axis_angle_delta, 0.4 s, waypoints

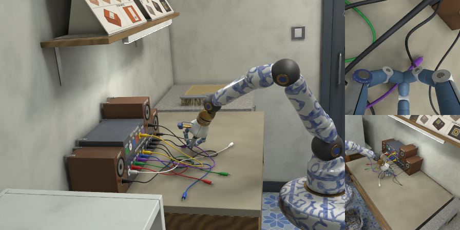R 616 -47 28, 51 -21 -84, 6 -96 27, 0, tips 0 -6 133, 5 4 134, -7 6 134. Base. Camera 76 1474 687, 35 -89 -30, -93 -34 -8

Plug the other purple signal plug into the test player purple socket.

position: 0.0 0.0 0.6; thumb: 0.0 0.6 -0.4; index: -0.7 -0.5 -0.6; middle: 0.7 -0.7 -0.6
base: 0.0 0.0 0.0
